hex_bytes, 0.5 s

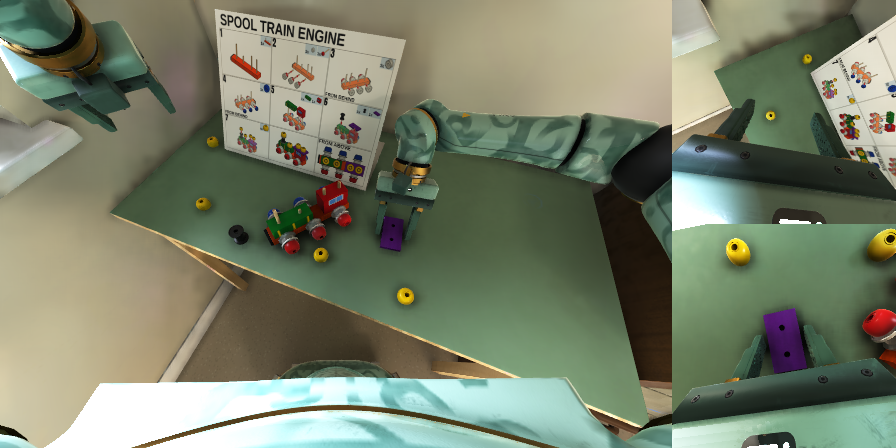R 125 431 237, -11 87 -48, -97 0 23, 54. L -309 212 327, -26 86 43, 85 -1 52, 78. Base. Camera 447, 0 86 51, 100 0 0

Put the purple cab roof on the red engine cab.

8008037FC800800800B3B8008008008008008004B9800800800
